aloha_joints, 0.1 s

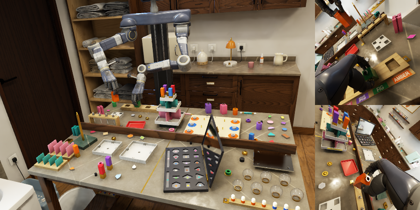R joints 40 78 -84 65 89 -52 -20, 644 -181 222, 3 3 -100, 76 64 5, 28, tips 15 24 124, 24 67 126, 6 67 125, -10 43 56, -22 41 51. L joints 1 51 -94 81 14 -72 83, 439 -106 59, 0 -2 -100, -98 19 -1, 39, tips 15 -19 124, 24 -73 125, 6 -73 125, -10 -43 56, -22 -41 51. Torso joints 715. Base. Camera 2018 389 752, -89 -20 -40, -18 98 -9
[0.017, 0.895, -1.643, 1.417, 0.252, -1.261, 1.453, 0.41, 0.015, -0.019, 0.124, 0.024, -0.073, 0.125, 0.006, -0.073, 0.125, -0.010, -0.043, 0.056, -0.022, -0.041, 0.051, 0.699, 1.361, -1.473, 1.143, 1.555, -0.906, -0.344, 0.30, 0.015, 0.024, 0.124, 0.024, 0.067, 0.126, 0.006, 0.067, 0.125, -0.010, 0.043, 0.056, -0.022, 0.041, 0.051, 0.715, 0.000, 0.000, 0.000]

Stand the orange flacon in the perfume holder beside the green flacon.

[0.018, 0.898, -1.641, 1.422, 0.254, -1.266, 1.451, 0.45, 0.015, -0.018, 0.124, 0.024, -0.076, 0.125, 0.006, -0.075, 0.125, -0.010, -0.041, 0.063, -0.021, -0.039, 0.057, 0.704, 1.361, -1.475, 1.154, 1.551, -0.905, -0.336, 0.14, 0.017, 0.046, 0.118, 0.022, 0.054, 0.122, 0.006, 0.058, 0.122, -0.010, 0.043, 0.056, -0.021, 0.041, 0.051, 0.715, 0.000, 0.000, 0.000]
